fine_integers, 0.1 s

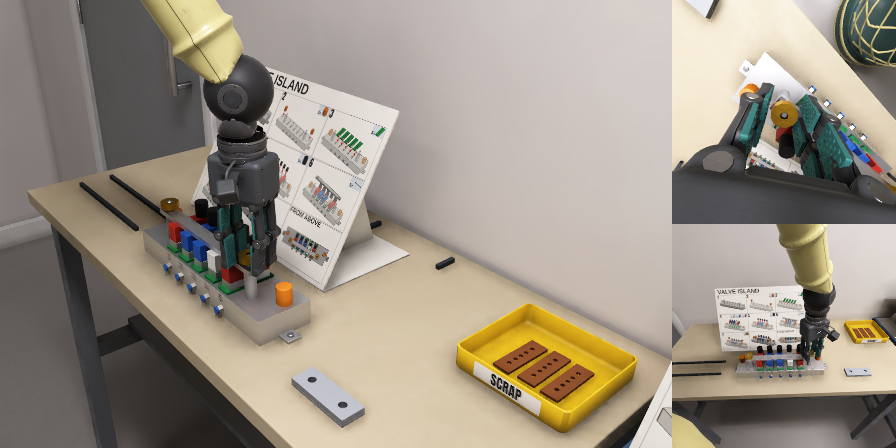R 546 -406 112, 0 0 -100, -28 96 0, 35. Camera 17 -1045 570, 66 60 -45, 67 -74 0
54607,-40581,11215,4368,-31086,4,3528

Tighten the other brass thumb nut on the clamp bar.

54625,-40608,11285,11659,-29224,-68,3530
